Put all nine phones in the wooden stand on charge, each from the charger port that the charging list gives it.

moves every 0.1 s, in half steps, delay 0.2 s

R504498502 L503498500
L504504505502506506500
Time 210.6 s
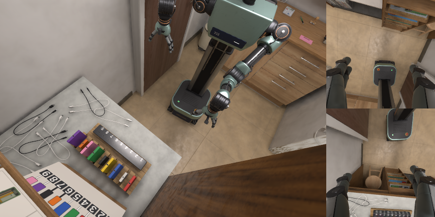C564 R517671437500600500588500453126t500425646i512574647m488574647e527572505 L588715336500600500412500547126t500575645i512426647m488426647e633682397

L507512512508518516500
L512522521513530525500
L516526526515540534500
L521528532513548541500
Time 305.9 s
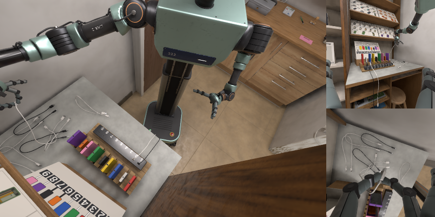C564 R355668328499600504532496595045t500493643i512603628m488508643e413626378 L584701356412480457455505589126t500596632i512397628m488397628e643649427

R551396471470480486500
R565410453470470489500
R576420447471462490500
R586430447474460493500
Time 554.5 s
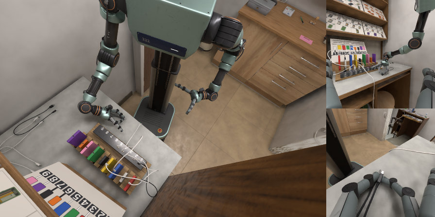C564 R462742342583556498514477404049t500489645i512604628m488507644e444677409 L550701363406480473471505596126t500596632i512397628m488397628e620648424

R498472501
R498466501
R501466502
R501480502t500515492
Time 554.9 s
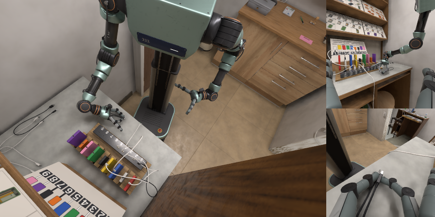C564 R462738342583556498514477404050t500488645i512604628m488506644e443677411 L550701363406480473471505596126t500596632i512397628m488397628e620648424

R500492500t500516491
Rt500517491
Rt500518491
Rt500518490
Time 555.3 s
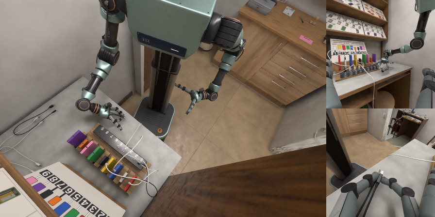C564 R462735342583556498514477404050t500488645i512604628m488506644e443677413 L550701363406480473471505596126t500596632i512397628m488397628e620648424

Rt500519490
R501510502
R501522502t500520490
R501526502
R498524501t500520489
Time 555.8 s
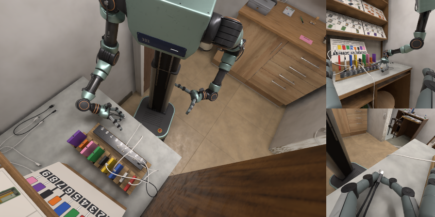C564 R462736342583556498514477404049t500488645i512604628m488506644e443677412 L550701363406480473471505596126t500596632i512397628m488397628e620648424

R498520501t500520490
R500514500t500519490
R500506500t500518490
Rt500517491
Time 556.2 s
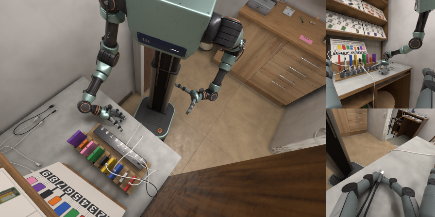C564 R462741342583556498514477404049t500489645i512604628m488507644e443677410 L550701363406480473471505596126t500596632i512397628m488397628e620648424

Rt500516491
Rt500515492
Rt500513492
hold
Rt500512493m500509500
Rt500512493m500508499
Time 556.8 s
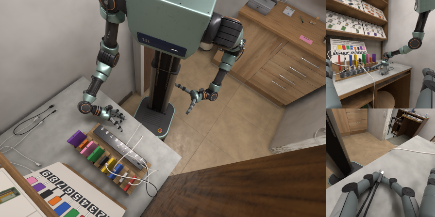C564 R462742342583556498514477404049t500489645i512604628m488507644e444677409 L550701363406480473471505596126t500596632i512397628m488397628e620648424

Rt500512493m500508499
Rt500507495m500508498
Rt500502498m500509498
Rt500495502m500511499
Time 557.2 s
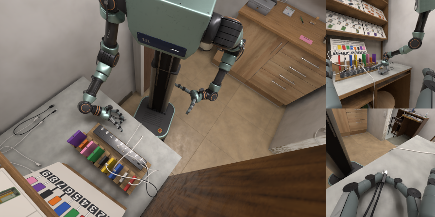C564 R462742342583556498514477404047t500497640i512604628m488518644e444677409 L550701363406480473471505596126t500596632i512397628m488397628e620648424

Rt500491505m500515501
Rt500492505m500508503
Rm500502504
hold
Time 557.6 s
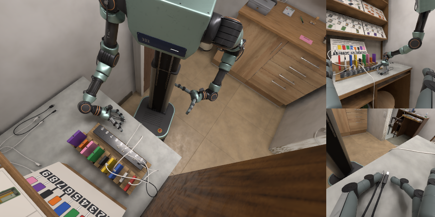C564 R462742342583556498514477404058t500492642i512604628m488532643e444677409 L550701363406480473471505596126t500596632i512397628m488397628e620648424

Rt500498502
Rt500498501
hold
R491496502495496504500
R477488504487490513500
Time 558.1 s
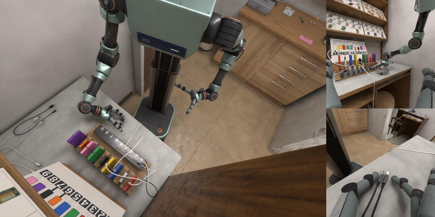C564 R462742342583556498514477404062t500488645i512604628m488532647e444677409 L550701363406480473471505596126t500596632i512397628m488397628e620648424

R461484506484488518500
R453484506484490518500
R445492506489492512500
R438500507494496505500
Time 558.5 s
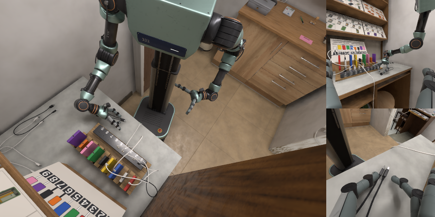C564 R456740343577564498522470407063t500487645i512604628m488531647e442677412 L550701363406480473471505596126t500596632i512397628m488397628e620648424

R443504506
R453508503
R468510503
R481512503
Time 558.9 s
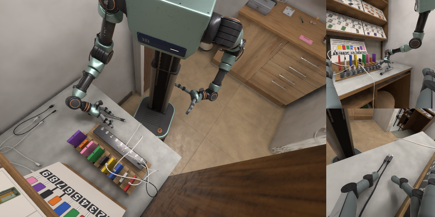C564 R444740344575567497526467409063t500487645i512604628m488531647e435674412 L550701363406480473471505596126t500596632i512397628m488397628e620648424

R498510501
R513506500
R524502498
R530500499
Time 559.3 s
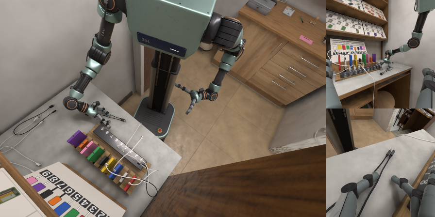C564 R440743344575566497526467409063t500487645i512604628m488531647e432673410 L550701363406480473471505596126t500596632i512397628m488397628e620648424

R532500497t500501500
R533500496
R533500496
R532500497t500500501
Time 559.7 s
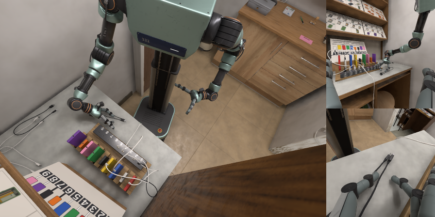C564 R447743343574567497526468409062t500489645i512604628m488531647e436675411 L550701363406480473471505596126t500596632i512397628m488397628e620648424

R532498497
R530498496t500498501
R527500495t500497501
R525500495t500496500
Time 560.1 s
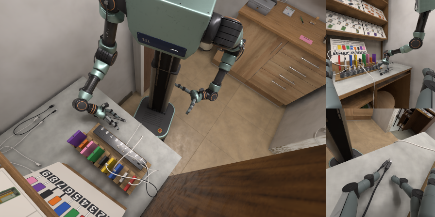C564 R454743342574567497526468409061t500489645i512604628m488531647e440676412 L550701363406480473471505596126t500596632i512397628m488397628e620648424

R523500496t500496500
R523500496t500496500
R516500497t500498500
Rt500500501
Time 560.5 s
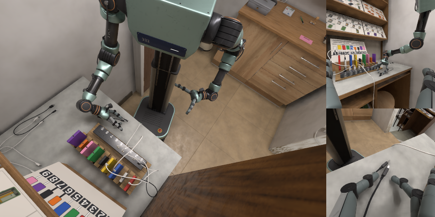C564 R459743341575567498526468409063t500487645i512604628m488531647e444677412 L550701363406480473471505596126t500596632i512397628m488397628e620648424

Rt500502501
Rt500503501
Rt500504501
Rt500503500
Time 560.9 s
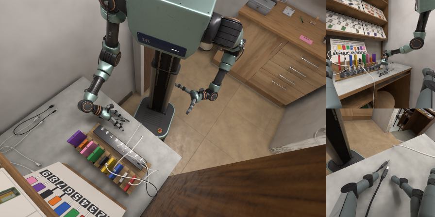C564 R461743341574567498526468409062t500488645i512604628m488531647e446677411 L550701363406480473471505596126t500596632i512397628m488397628e620648424

hold
Rt500498499
R500498500t500497499
Rt500497500
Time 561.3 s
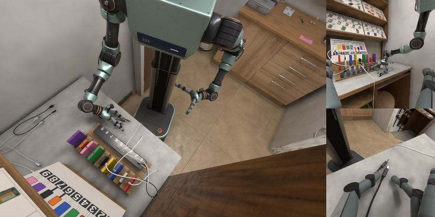C564 R461743341575567498526468409059t500491645i512604628m488531647e446677411 L550701363406480473471505596126t500596632i512397628m488397628e620648424

Rt500498501
hold
hold
R502500499499498496500t500498501
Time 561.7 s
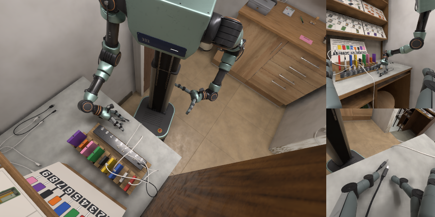C564 R461743341575567497526468409062t500488645i512604628m488531647e446677411 L550701363406480473471505596126t500596632i512397628m488397628e620648424

R505498496500494490500t500498500
R505500496500492490500
R505500496500494490500
R505498496498494488500t500501500
R505498496498494491500
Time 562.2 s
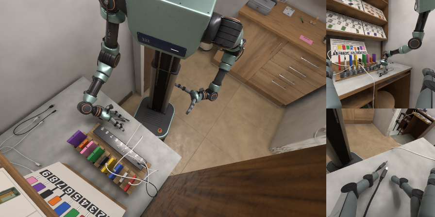C564 R461743340578563500527466410063t500487645i512604628m488531647e445677408 L550701363406480473471505596126t500596632i512397628m488397628e620648424

R507500496499496496500
R509500495
hold
hold
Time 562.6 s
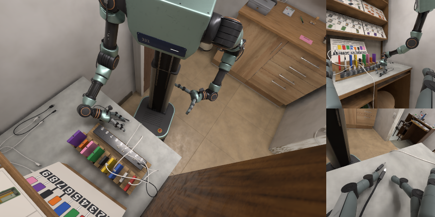C564 R463743339582558502529463412063t500488645i512604628m488531647e444676404 L550701363406480473471505596126t500596632i512397628m488397628e620648424

hold
hold
Rm500489501
Rm500487500
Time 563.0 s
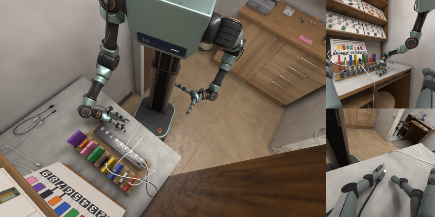C564 R463743339582558503529463412063t500488645i512604628m488531647e444676403 L550701363406480473471505596126t500596632i512397628m488397628e620648424

Rm500486499
Rm500485497
Rm500486497
Rm500487497
